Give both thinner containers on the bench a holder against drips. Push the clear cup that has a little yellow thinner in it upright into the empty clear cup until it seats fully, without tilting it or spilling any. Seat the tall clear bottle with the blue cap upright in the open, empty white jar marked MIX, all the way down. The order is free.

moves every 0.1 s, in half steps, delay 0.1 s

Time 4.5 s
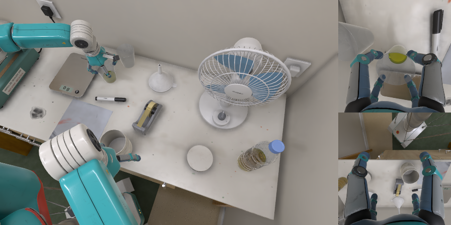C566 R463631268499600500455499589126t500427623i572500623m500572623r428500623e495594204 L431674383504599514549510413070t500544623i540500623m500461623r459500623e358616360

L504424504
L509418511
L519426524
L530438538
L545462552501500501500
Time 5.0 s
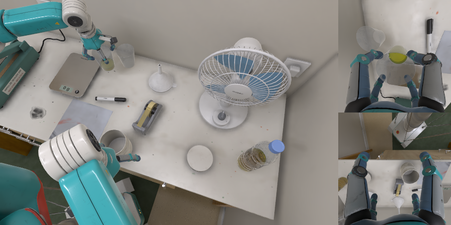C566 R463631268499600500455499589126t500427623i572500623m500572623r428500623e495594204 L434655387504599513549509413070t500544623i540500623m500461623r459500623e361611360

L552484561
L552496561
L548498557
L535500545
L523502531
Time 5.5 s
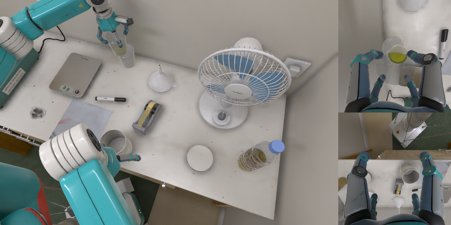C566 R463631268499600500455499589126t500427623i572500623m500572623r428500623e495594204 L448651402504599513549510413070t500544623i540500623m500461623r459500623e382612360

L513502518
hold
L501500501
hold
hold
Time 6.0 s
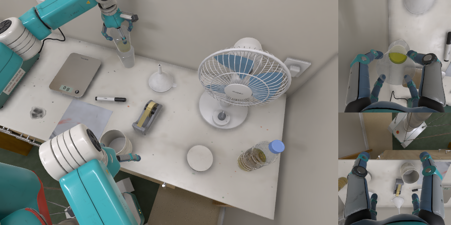C566 R463631268499600500455499589126t500427623i572500623m500572623r428500623e495594204 L450651406504599514548510413070t500544623i540500623m500461623r459500623e389612358

hold
hold
L496500499
L496502499
L496502499
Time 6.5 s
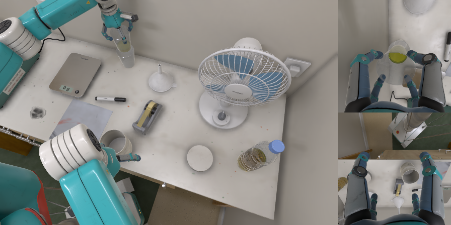C566 R463631268499600500455499589126t500427623i572500623m500572623r428500623e495594204 L450651406504599514549510413070t500544623i540500623m500461623r459500623e389612358

hold
hold
L499518499
L499538499
L499552499
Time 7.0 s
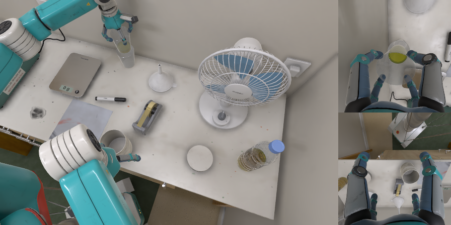C566 R463631268499600500455499589126t500427623i572500623m500572623r428500623e495594204 L450654406504599514549510413070t500544623i540500623m500461623r459500623e389612358

L499556499499502499500
L500554497
L497548497
L497538500
L499528499
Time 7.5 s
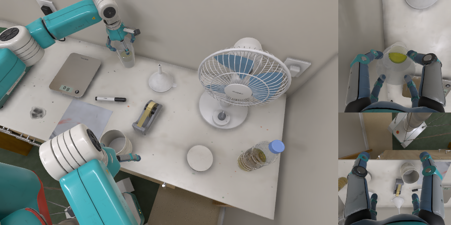C566 R463631268499600500455499589126t500427623i572500623m500572623r428500623e495594204 L450668406504599513548509413070t500544623i540500623m500461623r459500623e388619358

L499522499
L499522499
L499524499
L499524499
hold
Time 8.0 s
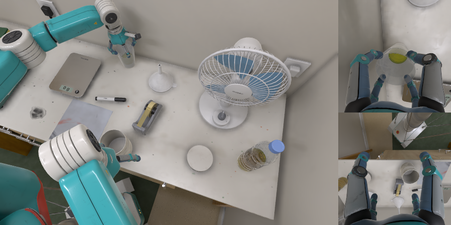C566 R463631268499600501455499589126t500427623i572500623m500572623r428500623e495594204 L450672406505599513548510413068t500543623i541500623m500462623r459500622e388621358

L499522499
R500502503
hold
L497518500
L497512500
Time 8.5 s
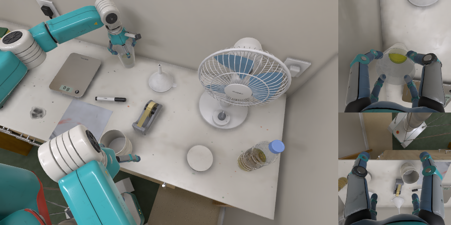C566 R463631268499600501455499589126t500427623i572500623m500572623r428500623e495594204 L450673405504599513548509413067t500543623i541500623m500462622r459500622e388621358

L497506500t500492499i483500496m500515496r517500497
Lt500497500i494500500m500505500r506500500
Lt500501500i501500500m500499500r499500500
Lt500502500i502500500m500498500r498500500
L497506500t500503500i502500500m500497500r498500500
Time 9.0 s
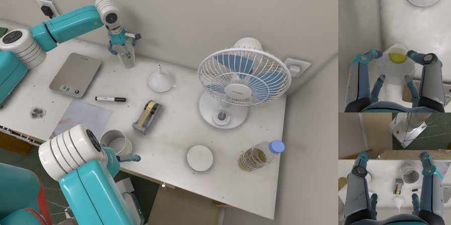C566 R463631268499600500455499589126t500427623i572500623m500572623r428500623e495594204 L450673405504599513548509413071t500544623i543500623m500460623r457500622e388621358

Lt500504500i503500500m500497500r497500500
Lt500508500i508500500m500490500r492500500
Lt500508500i507500500m500491500
Li504500500
Lt500500501m500497500r498500500
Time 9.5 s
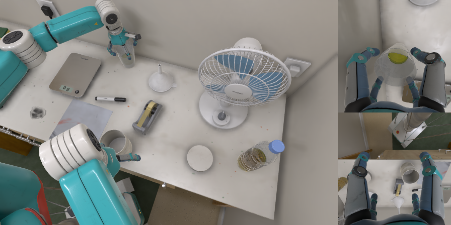C566 R463631268499600500455499589126t500427623i572500623m500572623r428500623e495594204 L450673406504599513548509413088t500553623i550500623m500451623r450500622e388621358

L499496499t500501500i504500500m500496500r496500500
L497472494t500508500i511500500m500489500r489500501
L497444492t500509500m500489500
L494420489
L494408486
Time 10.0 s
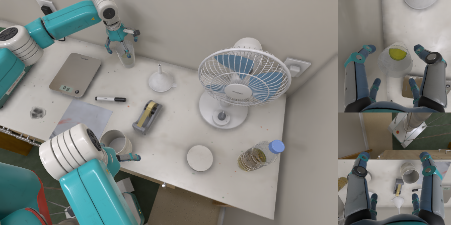C566 R463631268499600500455499589126t500427623i572500623m500572623r428500623e495594204 L450665404504599513548510413107t500560623i560500623m500440623r440500623e387619358

L496420487
L497442492i501500500
L499470496
hold
L497502500
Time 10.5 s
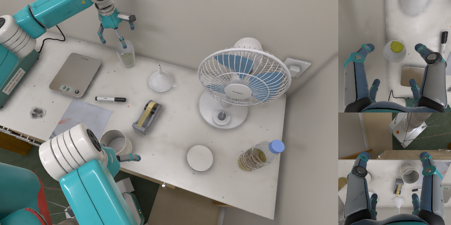C566 R463631268499600500455499589126t500427623i572500623m500572623r428500623e495594204 L449649402504599513548509413110t500562623i562500623m500438623r439500623e386610359

hold
hold
Ri504500498r496500498
Ri512500494r488500494
Ri512500494r488500494
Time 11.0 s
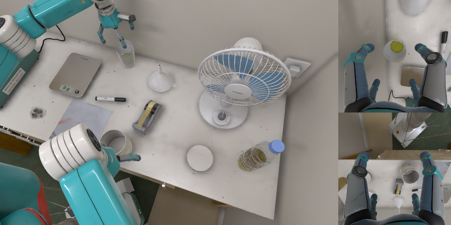C566 R463631268499600500455499589126t500427623i574500622m500572623r426500622e495594204 L449649402504599513548509413110t500562623i562500623m500438623r439500623e386610359

Ri518500489r482500489
Ri515500489r485500489
Ri510500492r490500492
Ri504500496r496500496
Ri502500498r498500498
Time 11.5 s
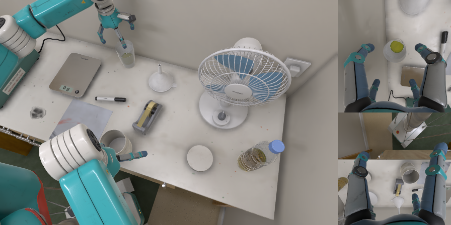C566 R463631268499600500455499589126t500427623i593500612m500572623r407500612e495594204 L449649402504599513548509413110t500562623i562500623m500438623r439500623e386611359

R501502499501500499500t500504500i504500497m500496500r496500497
R523500500506496494500t500512500m500488500e507480484
R550500501510492490500t500512500e514472471
R576498502515490484500t500510499m500490499
R593498501517488480500t500507500m500490500
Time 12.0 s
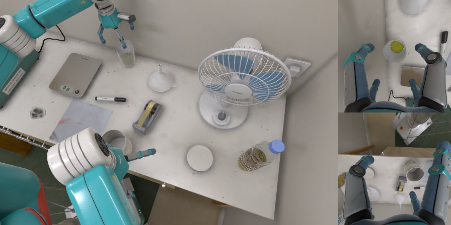C566 R471631269504600506451497587109t500439623i596500609m500561624r404500609e496591201 L449649402504599513548509413110t500562623i562500623m500438623r439500623e386611359

R600500500518486478500t500505500m500489500
R602500501519486477500t500505500m500488500
R602498501519486477500t500506500m500489500
R600500503519486477500t500507500m500489500
R600500503521488478500t500508500m500495500
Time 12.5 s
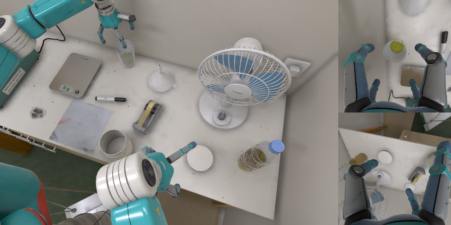C566 R499630270523594525439494579084t500448623i596500609m500546623r404500609e503592188 L449649402504599513548509413110t500562623i562500623m500438623r439500623e386611359

R600500500519488480500t500508500m500495500
R600498500518486478500t500508500m500496500
R600500503519486477500t500505500
R600500503519486477500t500508499i499500501m500486497r501500501
R600500503519486477500t500503500i500500499m500499500r500500499
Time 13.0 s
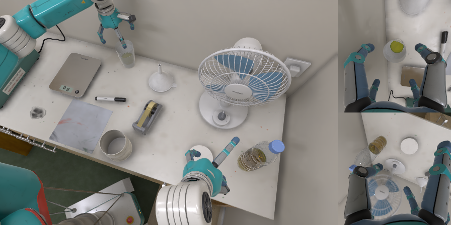C566 R528630271536582545429493570066t500459623i596500609m500538623r404500609e508598176 L449649402504599513548509413110t500562623i562500623m500438623r439500623e386611359

R600500503521486478500t500510498i499500501m500488497r501500501
R602500501521486478500t500500501i501500499m500505501r499500499
R599500501519488477500
R593500501518488478500t500496501
R575500503515490484500
